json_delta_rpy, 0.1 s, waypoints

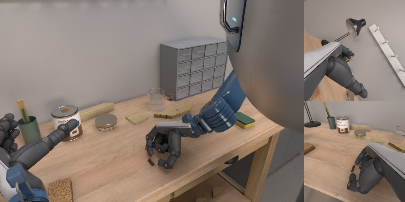R 338 -191 18, 37 37 -85, 71 -71 0, 23, tips 23 35 155, 24 98 157, 9 62 106, -14 57 94, -30 55 85. L 580 -3 258, 11 -98 15, -99 -11 0, 136, tips 21 15 175, 30 -148 177, 6 -149 178, -18 -150 173, -40 -147 146. Camera 217 357 526, 20 -87 -44, -98 -22 -2

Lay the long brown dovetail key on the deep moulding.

{"right": {"position": {"x": 14.9, "y": -2.5, "z": -22.4}, "rotation": {"roll": 0.0, "pitch": 0.0, "yaw": 0.5}, "thumb": {"thumb_x": 0.4, "thumb_y": 0.5, "thumb_z": 0.0}, "index": {"index_x": -0.1, "index_y": -0.2, "index_z": -0.1}, "middle": {"middle_x": -0.1, "middle_y": 0.1, "middle_z": -0.5}, "ring": {"ring_x": -0.1, "ring_y": 0.7, "ring_z": -0.1}, "little": {"little_x": -0.4, "little_y": 0.1, "little_z": 0.1}}, "left": {"position": {"x": -0.4, "y": -0.8, "z": 0.2}, "rotation": {"roll": 0.0, "pitch": -0.1, "yaw": 0.0}}}
